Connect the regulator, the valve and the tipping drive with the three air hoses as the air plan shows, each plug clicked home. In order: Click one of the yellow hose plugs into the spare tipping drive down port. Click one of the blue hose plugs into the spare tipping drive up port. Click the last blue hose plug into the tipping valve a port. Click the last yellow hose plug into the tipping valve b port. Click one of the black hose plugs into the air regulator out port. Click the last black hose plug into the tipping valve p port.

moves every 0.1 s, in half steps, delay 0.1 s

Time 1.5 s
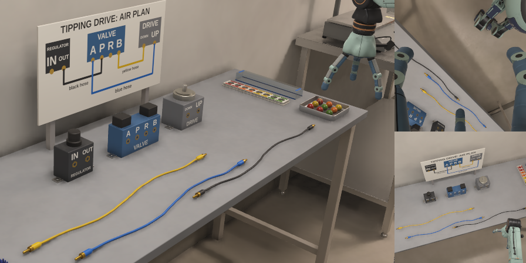C525 R622647669501600500475500403142t500418647i571541647m429541647e665572595

hold
B504499500
B513496500
B526493500
B539490499
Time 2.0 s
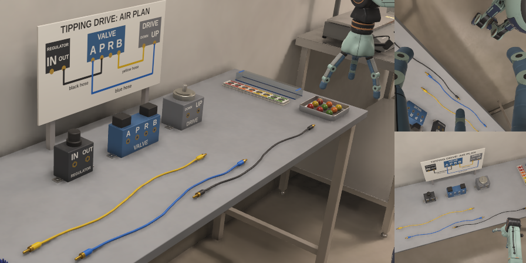C525 R620646670500600500475500403142t500418647i571541647m429541647e663572596

B548487499
B555485500
B558484500
B558484499
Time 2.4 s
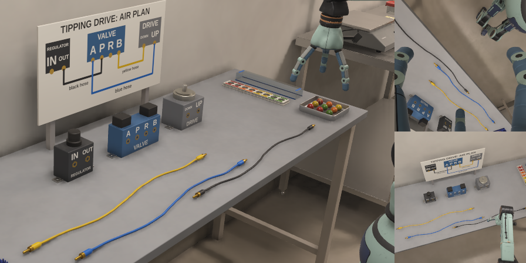C525 R602646681500600500474500403142t500418647i571541647m429541647e645572606

B556484499
B549486499
B541489500
B530492500
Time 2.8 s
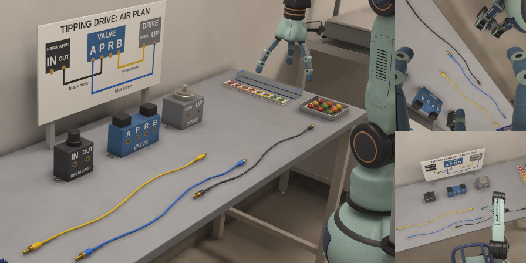C525 R577647695501600500474500403142t500418647i571541647m429541647e623572619

B518495500
hold
hold
hold
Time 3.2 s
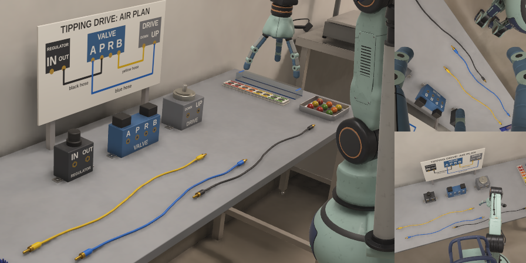C525 R572647699501600500474500403142t500418647i571541647m429541647e614572624

hold
hold
hold
hold
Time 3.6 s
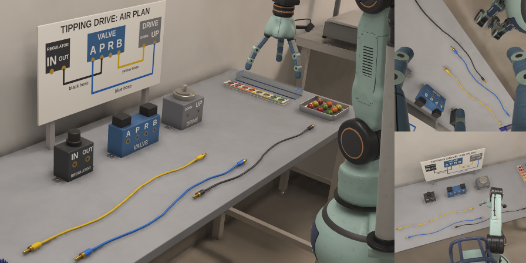C525 R572647698501600500474500403142t500418647i571541647m429541647e615572624

hold
hold
hold
hold
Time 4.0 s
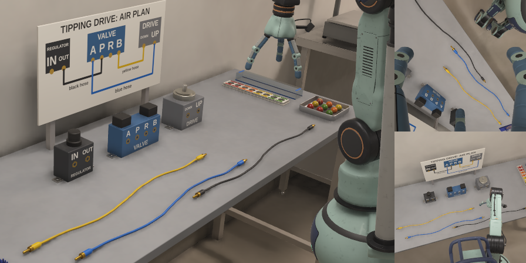C525 R572647698501600500474500403142t500418647i571541647m429541647e615572624

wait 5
R496506499499506504500t500502500i498499500m502499500
R492512500499514510500t500512500i490494500m510494500
R484520502499524516500i490494500
R479526502497534520500t500510500i491495500m509495500
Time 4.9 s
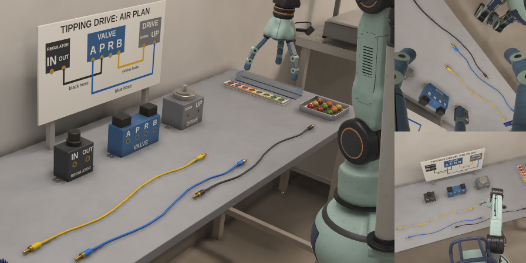C525 R571648698496600500467498406134t500425647i565537647m435537647e615572623

R475530503495544526500t500507499i491495499m509495499
R470534505495550528500t500506500i491495500m509495500
R468536505493554530500t500505500i491495500m509495500
R469534506492554528500t500506500i490494500m510494500
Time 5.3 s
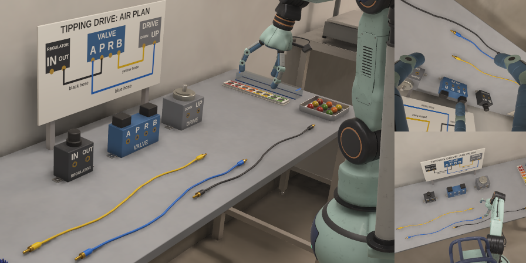C525 R564656699476597501438486422110t500435647i554531647m446531647e615572623

R470534507490556527500t500507500i490494500m510494500
R469534506490556527500t500508500i490494500m510494500
R470532505489554526500t500508500i490494498m510494498
R470532505487556524500t500508500i490494494m510494494
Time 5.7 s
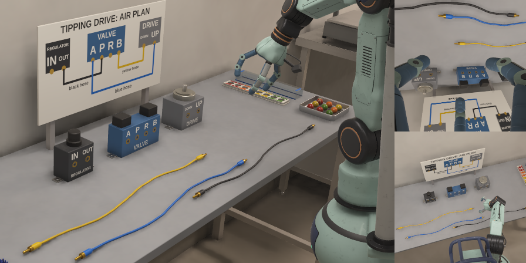C525 R556663701459591508417466456088t500443647i543525647m457525647e615572623

R469532506487556524500t500508500i490494491m510494491
R469532506487556524500t500508500i489494488m511494488
R469532506487556521500t500511495i490494491m510494491
R470534505487558518500t500512491i490495494m510495494
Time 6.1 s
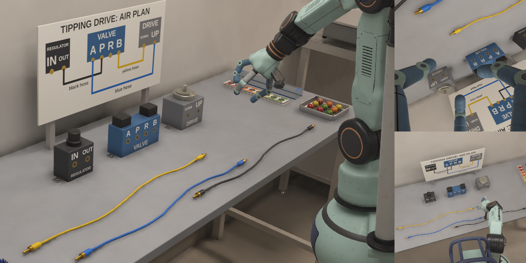C525 R549670703449584519414448497060t500453647i529517636m471517636e614572624

R472534506486558517500t500512489i492496498m508496498
R472534506487558516500t500513490
R472538506492558514500t500510494i497498500m503498500
R472538506494558511500t500507497
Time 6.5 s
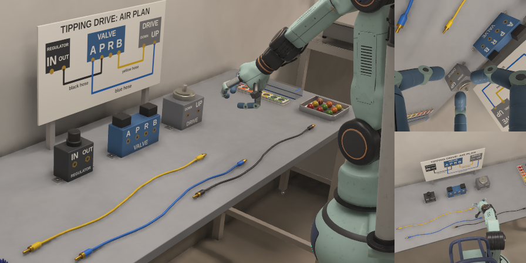C525 R543678705451580534430440539037t500469634i521512633m479512633e613572627

R476534504496552510500t500505499
R476530504500544511500t500505500
R476528504503542511500t500498500i493496496m507496496
R473532502502548516500t500502500i499500500m501500500
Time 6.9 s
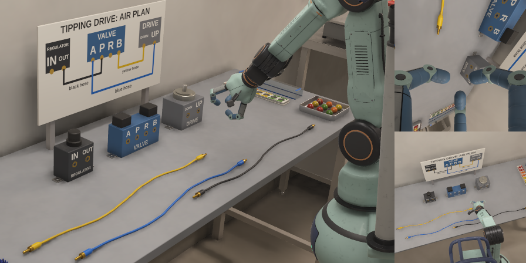C525 R538686707461577550455436562031t500476633i520511633m480511633e606573633

R470534502500556520500i501501501m499500501
R473534502497556523500i503502502m497502502
R475534500496556524500
R476532499496556524500
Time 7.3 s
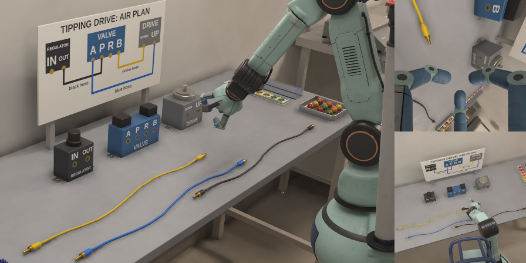C525 R532693707473573563494433574029t500477633i519511633m481511633e595577638

R477532497496556521500
R477532497496556521500
R479532496495556523500
R480530495495556523500
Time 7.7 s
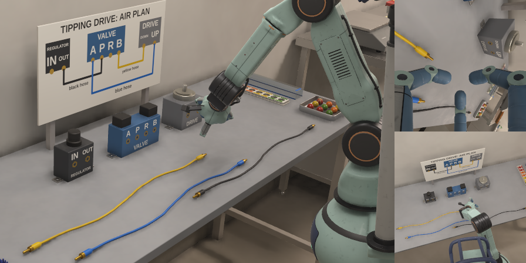C525 R527700707490572569538438569029t500477633i519511633m481511633e581584642

R479530493496556521500
R479528493496556521500
R479528496496558521500
R479528496495558520500
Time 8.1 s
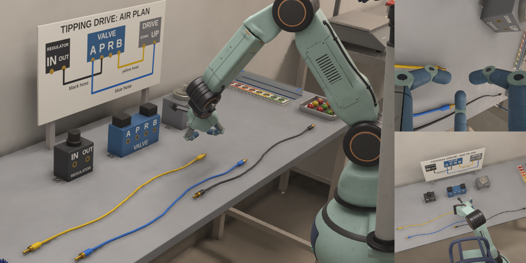C525 R523707706508574567573450546029t500477633i519511633m481511633e570592643

R480528495495556520500
R479528493495558520500
R479528493493556518500
R482524493493548516500
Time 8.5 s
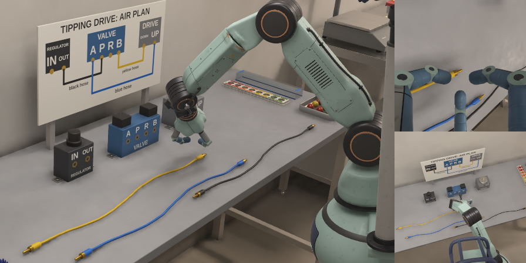C525 R519713704525579556593464510029t500477633i519511633m481511633e561600646

R486518494494540511500
R489514497494530509500
R491510497496520507500
hold
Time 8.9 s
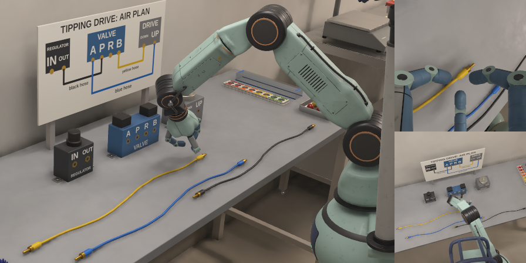C525 R516717703532584545595472485029t500477633i519511633m481511633e557606650

R500500500500502500500
hold
hold
R507508504
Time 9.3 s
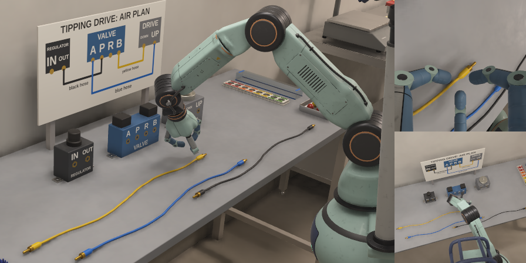C525 R516717703532584544595473482029t500477633i519511633m481511633e556607650

R520518508
R531528514
R535534515
R533534512
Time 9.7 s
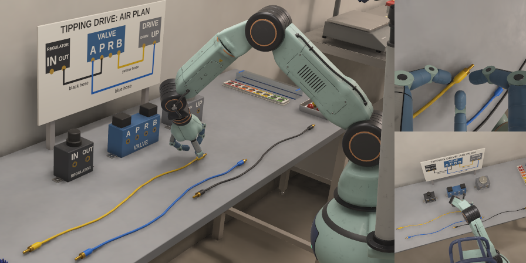C525 R521722705532584544595473482029t500477633i519511633m481511633e556608652

R523530508
R510526504
R503518500
R499508499
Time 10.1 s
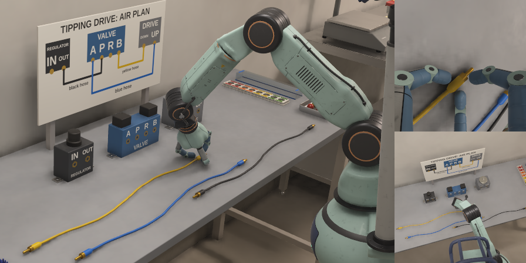C525 R525728707532584544595473482029t500477633i519511633m481511633e556609654

hold
R500504500
hold
Rt500505501i496497500m504497500
hold
R501506499t500505500i496497500m504497500
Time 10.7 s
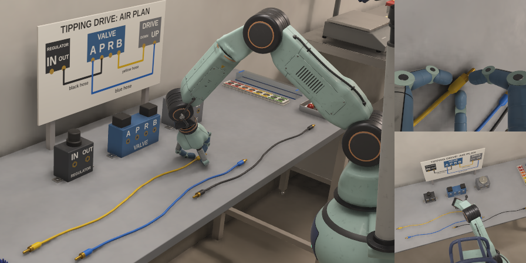C525 R525729707532584544595473482027t500479632i519511633m481512633e556610654

Rt500504500i495497500m504497500
Rt500504500i495498500m504497500
Ri499500500m504497500
Rt500499499i498500499m501499499
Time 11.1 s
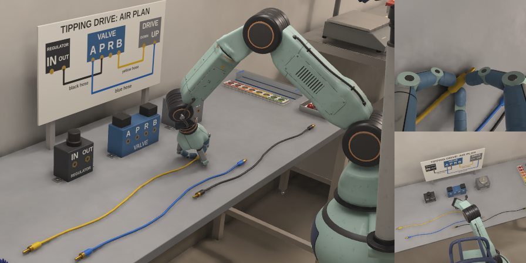C525 R525729707532584544595473482016t500485633i515508633m486508633e556610654

Rt500501498i495498497m503498497
Rt500502498i494497497m504497497
Rm504498497
R500504500i496498499m503498498
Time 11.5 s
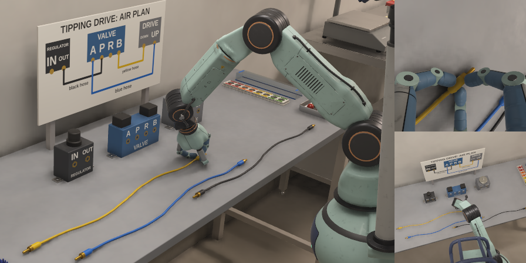C525 R525729707532584544595473482014t500485632i513507631m488508632e555610654

Ri498499500
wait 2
R500504500503500497500
R499502499508500494500m503497497
R500498497515500487500
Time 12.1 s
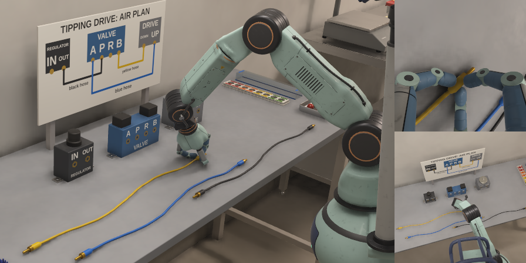C525 R525729707533584544595473482013t500485632i512507631m488508632e555610654

R500494497522500483500t500502498i499498500m503496497
R497482497527500481500t500503498i498498500m504496497
R497470500524498481500t500505497i497498499m506495496
R499462510520488486500i496498498m506494496
